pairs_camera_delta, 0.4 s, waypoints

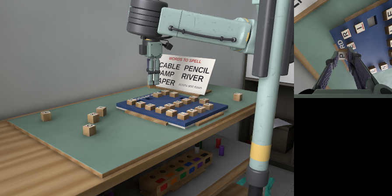R 19 -73 1169, 0 96 27, 36 25 -90, 25. Base. Camera 335, -1 -96 -27

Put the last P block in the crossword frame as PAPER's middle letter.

position x=-9 y=+28 z=-47 rotation rx=-0.6 ry=-23.2 rz=-6.7 grip=-9 | base forward=+0 left=+0 turn_left=+0.0
